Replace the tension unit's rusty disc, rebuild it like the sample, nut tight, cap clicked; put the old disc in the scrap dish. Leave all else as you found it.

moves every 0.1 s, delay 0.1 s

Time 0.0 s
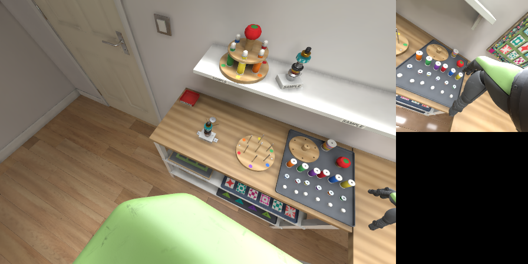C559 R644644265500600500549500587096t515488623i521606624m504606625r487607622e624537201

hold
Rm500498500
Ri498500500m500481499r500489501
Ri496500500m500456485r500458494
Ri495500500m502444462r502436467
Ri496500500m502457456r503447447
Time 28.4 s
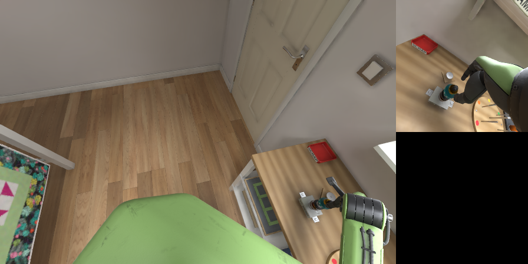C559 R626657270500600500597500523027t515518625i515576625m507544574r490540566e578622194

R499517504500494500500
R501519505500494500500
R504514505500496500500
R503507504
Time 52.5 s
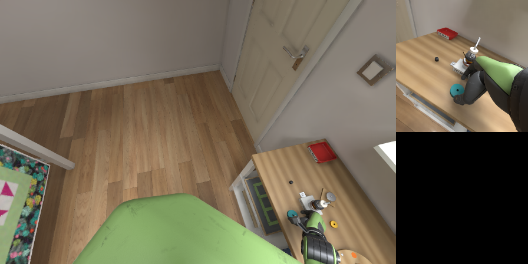C559 R606685261489596528593500537031t515515624i515578625m506544574r490540565e560619172

R538480492509514502500t501501500i500499500
R537481506509514502500
R530481519509513501500t500501500
R519490527508508501500
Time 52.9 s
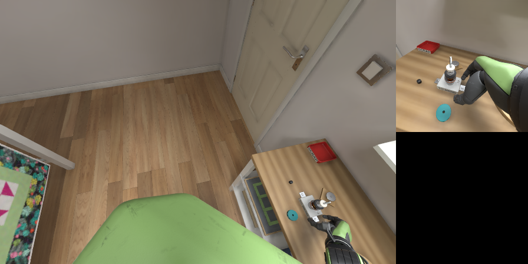C559 R620675260493590543599500516030t515516624i515578625m506544574r490540566e574610168

R509501527507504500500
R503510519506500500500
R501515508504498500500
R500511502
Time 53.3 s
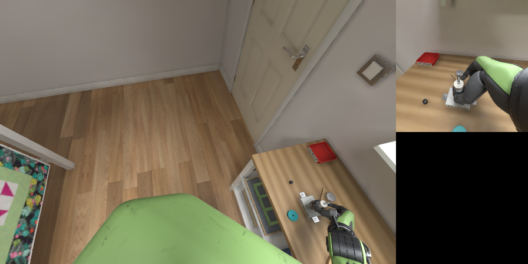C559 R625674270495585553600500509029t515516624i515577625m506544574r490540566e573617176

hold
R500500500
hold
Rt500504500i500496500
Rt500505500i500495500
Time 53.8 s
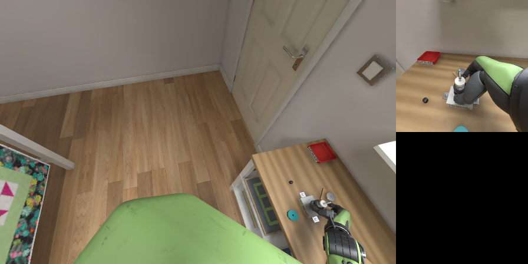C559 R625677271494584554599500510029t515516624i515577625m506544574r490540566e572618177

Ri500495500
Rt500504500i500495500
Rt500504500i500495500
Ri500495500
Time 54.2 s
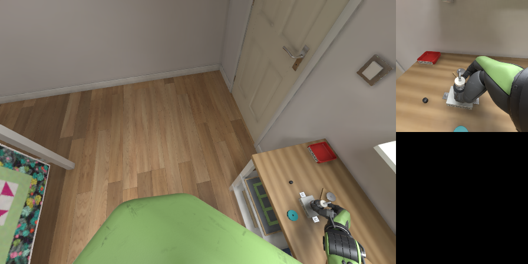C559 R625677271494584554599500510022t515521624i515572626m506544574r490540566e572618177

Rt500502499i500497499
Rt501507499i501492498m500500498r500501498
Rt501513497i501487496m500500497r500500497
Rt501514497i501486497m500500497
